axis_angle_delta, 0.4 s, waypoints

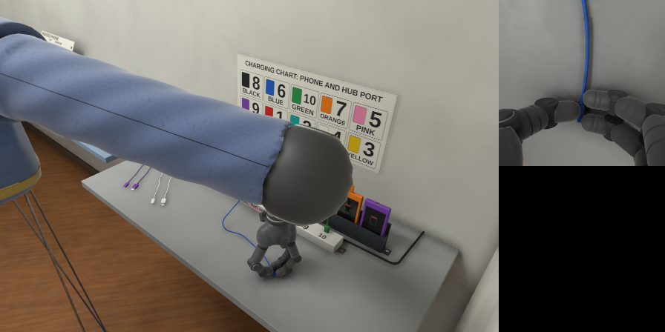R 568 -495 857, -10 -6 -99, 93 -36 -7, 1, tips 0 -13 158, 15 10 160, -15 10 160. Base. Camera 35 -951 1661, 58 61 -54, 73 -69 1

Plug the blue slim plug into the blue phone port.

position: -0.5 -3.8 -0.1; rotation: -0.43 -0.90 -0.05 0.3; gripper: 0.0; thumb: 0.0 0.5 -0.2; index: 0.0 -0.4 -0.2; middle: 0.0 -0.6 -0.2
base: 0.0 0.0 0.0
